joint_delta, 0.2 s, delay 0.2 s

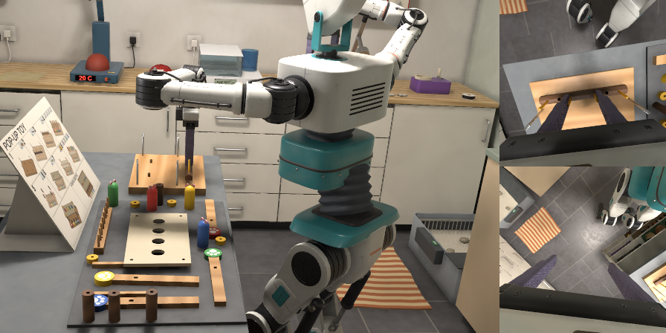R joints -9 118 34 107 -55 102 -148, 346 -371 312, 0 0 -100, 0 100 0, 128. L joints 91 43 -94 108 -90 87 -67, 433 173 70, 0 0 -100, -74 67 0, 65. Torso joints 338. Base. Camera -832 1371 693, 61 -72 -35, -75 -66 7

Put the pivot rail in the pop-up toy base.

L490501495500489490501490 B500500500
